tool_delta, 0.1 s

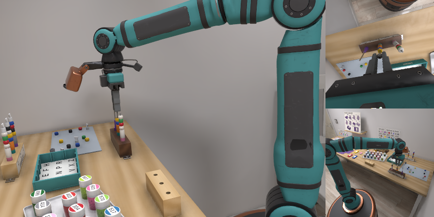R -172 231 939, 0 100 0, 33 1 -94, 14. Base. Camera 379, -1 25 97, 100 6 0

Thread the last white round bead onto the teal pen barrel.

R500500506500500500486 B500500500
